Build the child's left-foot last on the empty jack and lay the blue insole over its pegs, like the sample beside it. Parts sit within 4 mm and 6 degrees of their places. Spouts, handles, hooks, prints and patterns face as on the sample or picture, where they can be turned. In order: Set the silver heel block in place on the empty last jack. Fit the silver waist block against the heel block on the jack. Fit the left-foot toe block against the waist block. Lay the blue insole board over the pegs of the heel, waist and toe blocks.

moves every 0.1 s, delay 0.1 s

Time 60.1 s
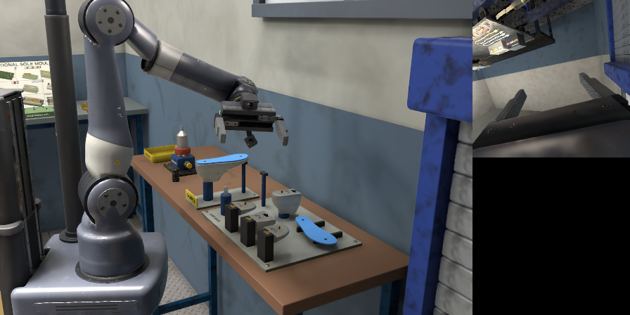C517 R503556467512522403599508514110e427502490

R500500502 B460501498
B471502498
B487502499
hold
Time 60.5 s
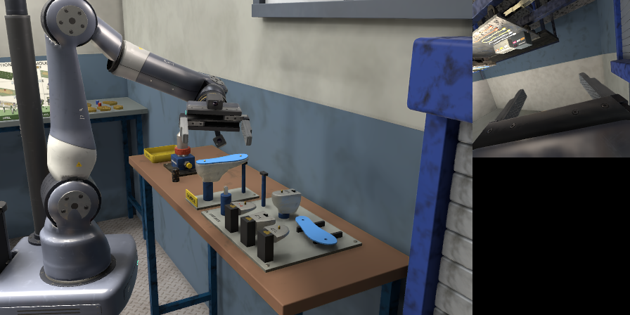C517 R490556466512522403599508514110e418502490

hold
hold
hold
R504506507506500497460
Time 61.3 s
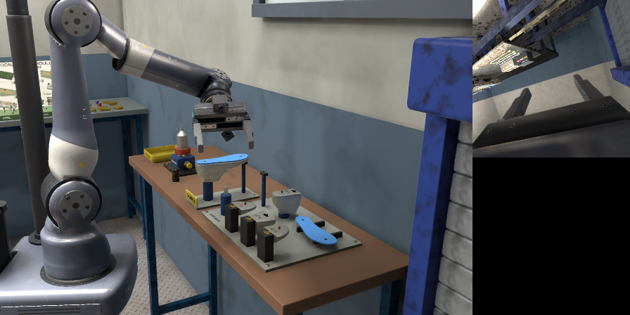C517 R496564476515546413599491512080e419502492

R516523530531506485500
R515521528530508485500
R515520528530510486500
R515520528530511486500
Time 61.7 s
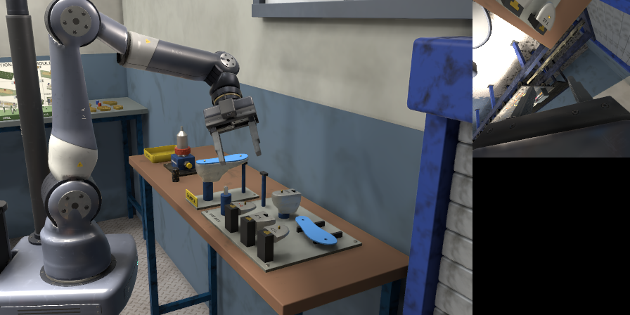C517 R502573488519574435595470494067e419502491

R515518527529513486500
R515518527528515487500
R515517528528515488500
R515517528528516488500
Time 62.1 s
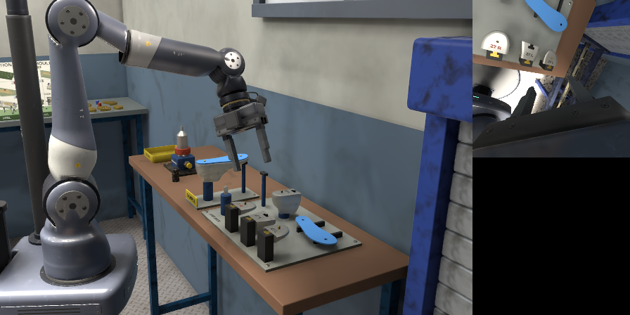C517 R510582502526592471581462456067e419502490

R515516528528518489500
R516516528527518490500
R517517530527519490500
R518518531527519491500
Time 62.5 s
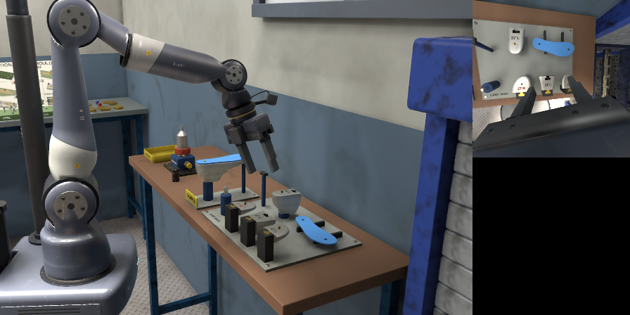C517 R516589513536593497562474426067e420502490

R518518531525518492500
R515515526520515494500
R510511519513510497500
R505505509507505498500
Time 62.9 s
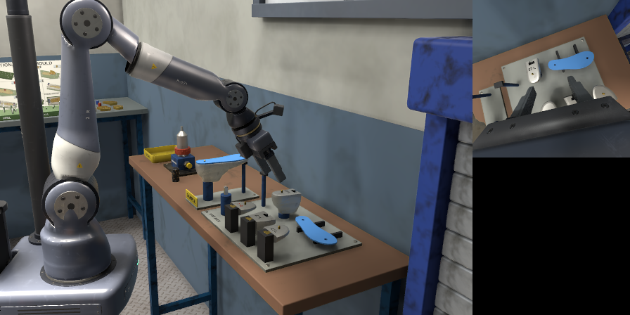C517 R524596527547587517537498407067e426503492

hold
hold
hold
R502506505500499500503
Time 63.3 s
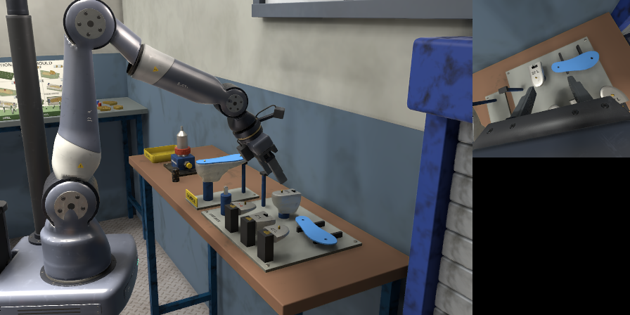C517 R524596527548586519536500407067e427503492

R506512512
R510518519
R512521522500500501500
R513523523
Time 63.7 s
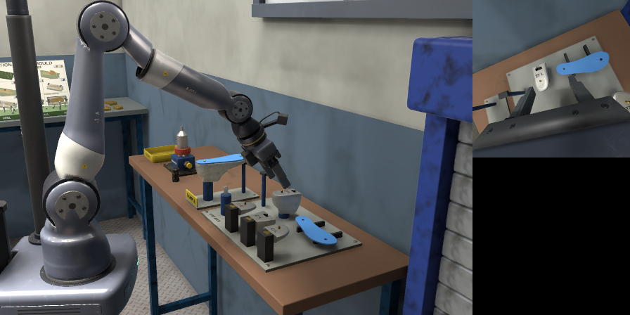C517 R528603533548586519536500407070e432504495

R511524521
R509524517500499500500
R507524510
R505521505
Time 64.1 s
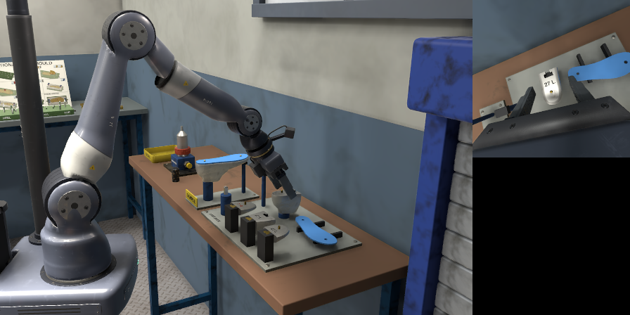C517 R532613542547586519537500407070e443509502

R503516502
R501509500
hold
hold
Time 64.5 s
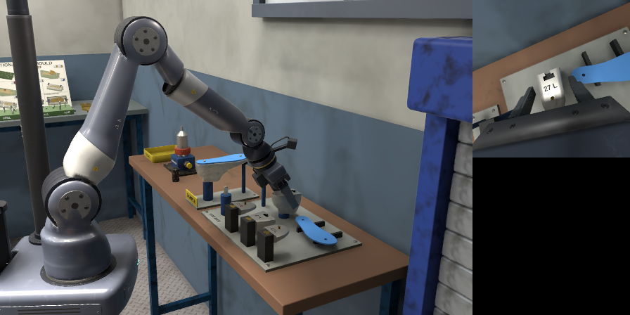C517 R534620543547586519537500407070e449512505

hold
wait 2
R499498499
hold
hold
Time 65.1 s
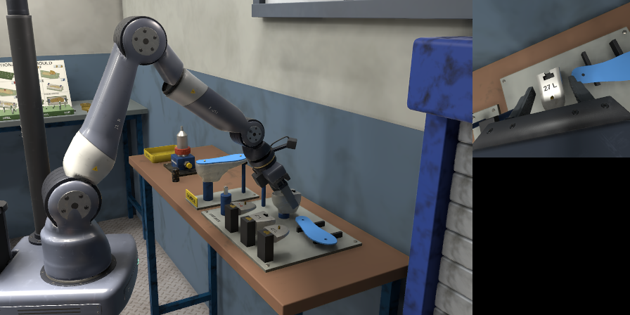C517 R533619543547586519537500407070e449512505

hold
R500500499
R500500499500500500460
R500500499500501500460
R500500499500501500460
R500499499500500500460
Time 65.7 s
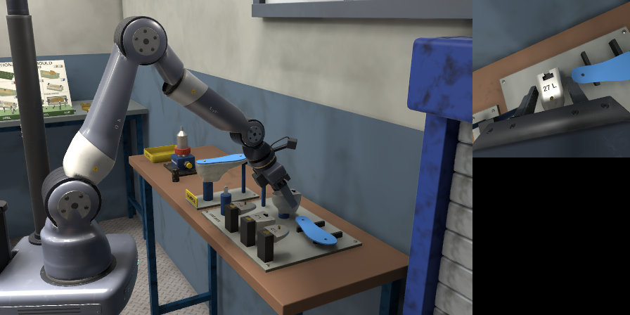C517 R534620543547586518536500407048e449512505

R499499499500500500460
R499499499500500500490
R499499499500500500490
R499497499500500500490
R499494499
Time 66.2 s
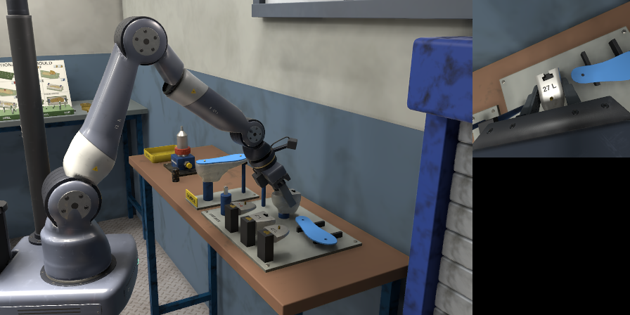C517 R534620543547586518536500407042e449512505

R499490499
R499486499
R499482499
R498479500
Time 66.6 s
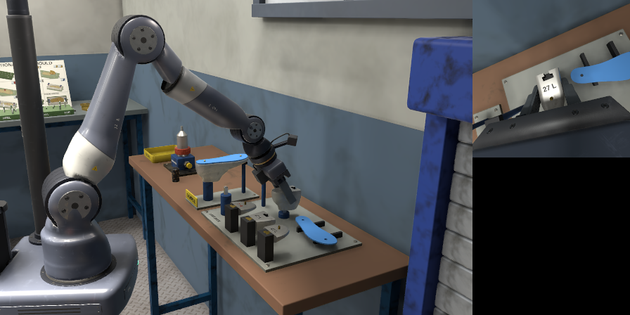C517 R534616543547587518536500407042e447511504

R491473500
R483471501
R471474503
R460479505
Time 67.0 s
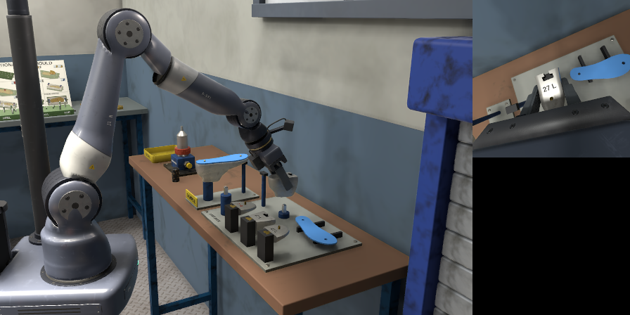C517 R529605543547586518536500407042e436506500

R454484505
R451489505
R451496506
R454501506
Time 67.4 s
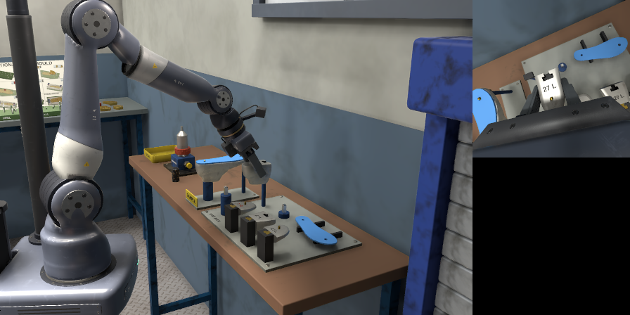C517 R511599545547586518536500407042e424503496

R465502504
R475502502
R487501501
hold
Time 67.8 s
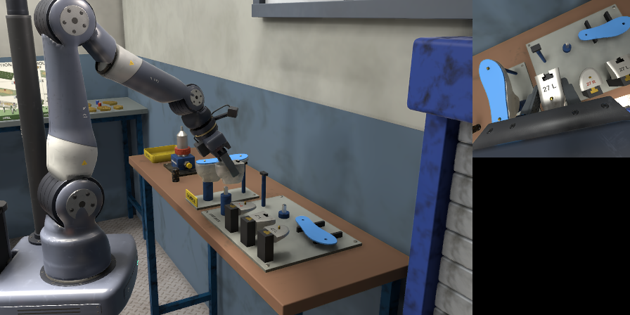C517 R496600547547586518536500407042e415502491

hold
hold
hold
hold
R500500499
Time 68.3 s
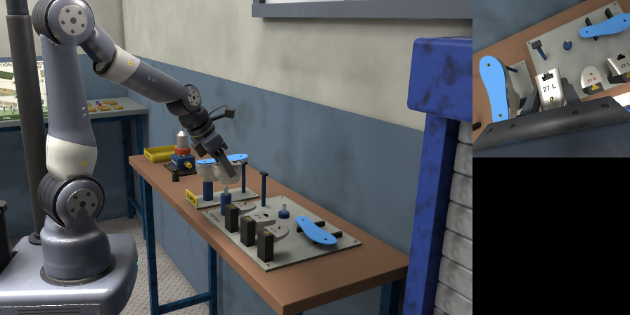C517 R495600548547586518536500407042e414502491

R500502499
R500503500
R500504500
R499504499
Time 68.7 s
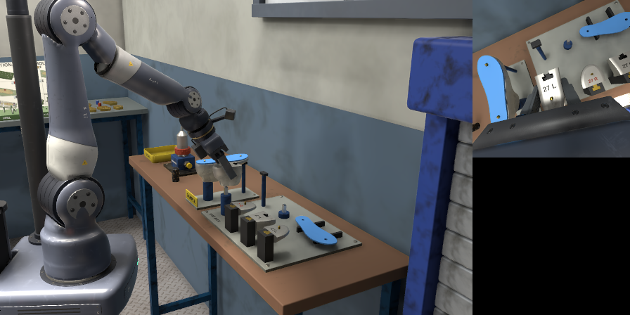C517 R495602548547586518536500407042e415502491

R499504499
R500504499
R500504499
R500504499
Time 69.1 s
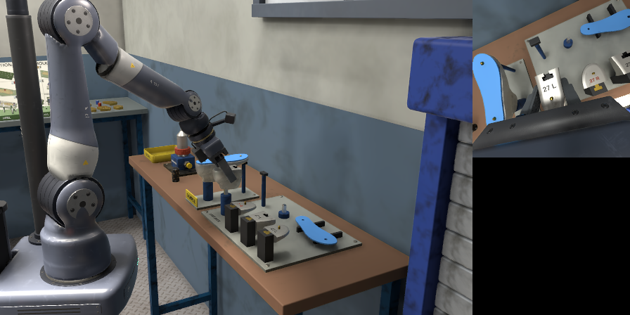C517 R495605548547587518536500407042e417502493

R499504499
R499504499
R499504499
R500504499
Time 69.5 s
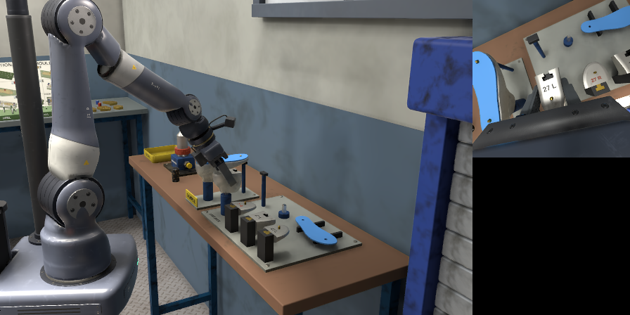C517 R495607548547586518536500407042e418502494

R500503499
R499502499
R499501499
hold
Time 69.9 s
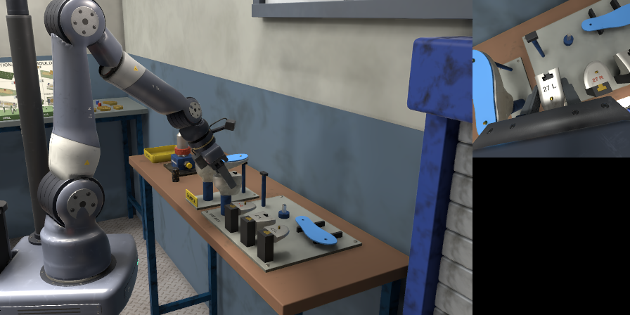C517 R495608548547586518536500407042e419502494

hold
R500499499
hold
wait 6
R500500499500500500519
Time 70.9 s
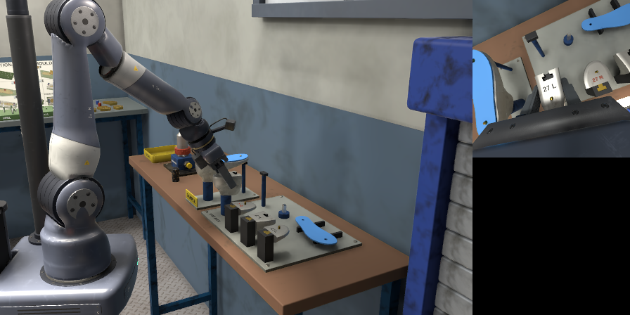C517 R495608548547587518536500407042e419502495

hold
hold
hold
R499497499
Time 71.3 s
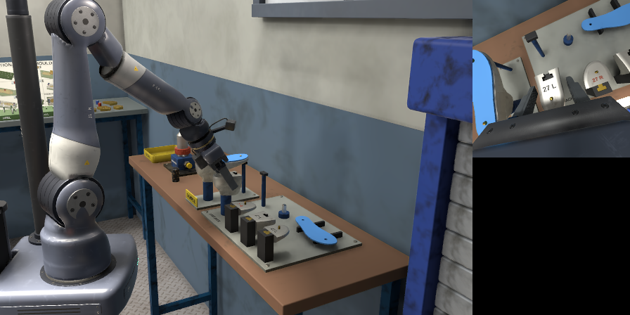C517 R495608548547587518536500407061e419502495

R499489499
R499481498
R498474496
R499472492500499500503
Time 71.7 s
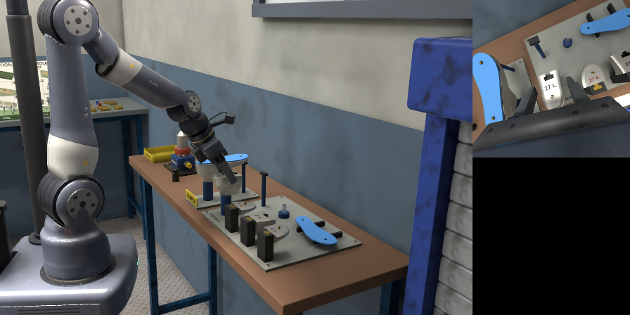C517 R495603547547587518536500407061e416502492

R503480483
R508491472501499499500
R513498461501498499500
R515502454500497499500
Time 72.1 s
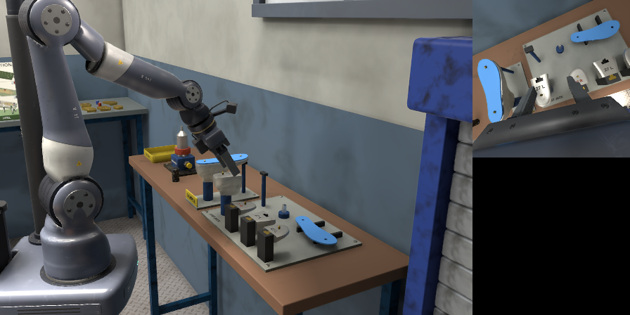C517 R498596536547586520539501408064e408501486

R517508451500497499500
R517513452500497499500
R518517454500497499500
R517520457500497499500
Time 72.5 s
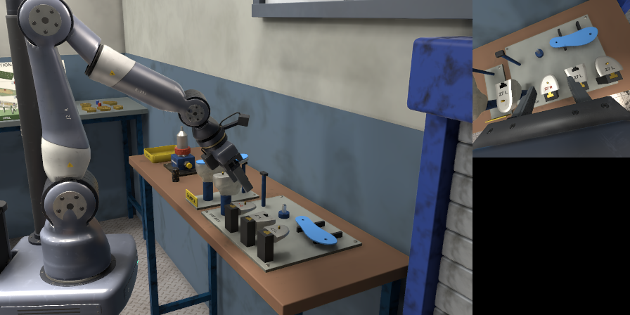C517 R505601516547585524543501410064e410501487

R513524467
R509526478499499499500
R506527489
R503526496
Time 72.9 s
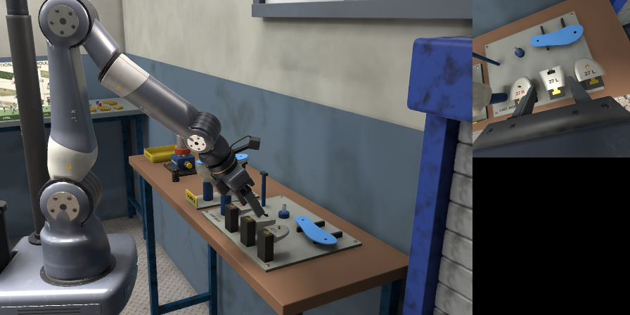C517 R510610506547585525545501411064e419502487

R501523500
R500518500
R499510500
hold
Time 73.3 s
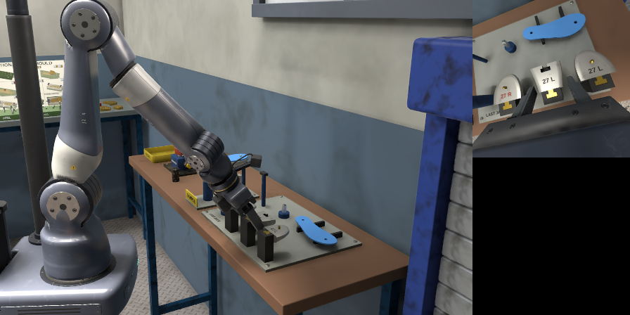C517 R510619506547585524545501411064e429503488

hold
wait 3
R500500500
R500500501
hold
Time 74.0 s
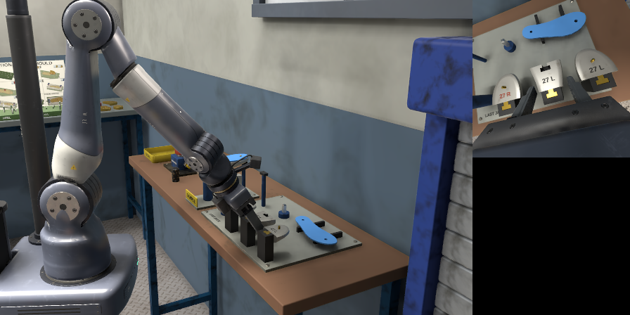C517 R510620506547585524545501411064e429503488

hold
R500499499
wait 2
R500499500500500500460
R500499500500500500460
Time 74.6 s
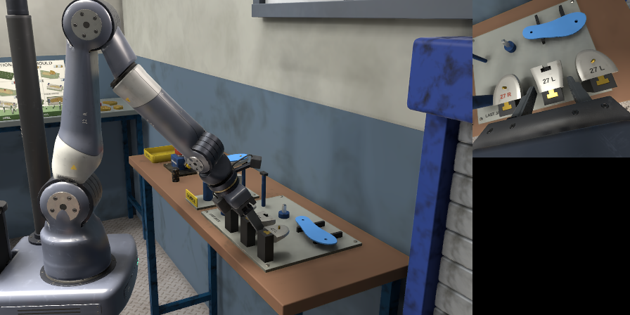C517 R510619506547585524545501411064e429503488

R500500499500500500460
R500500499500500500460
R500500499500500500490
R500500500500500500490
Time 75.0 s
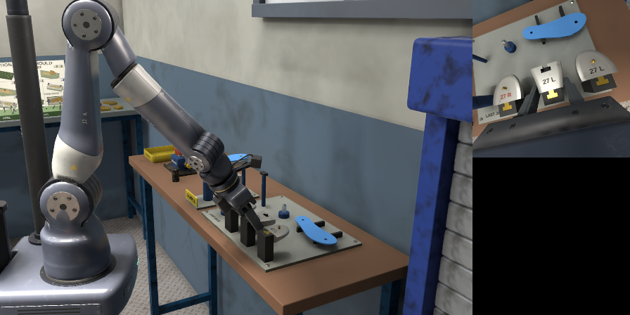C517 R510619506547585524545501411049e429503488

R500500500500500500490
R500498500
R500495499
R500491499
R500488499
R500484500
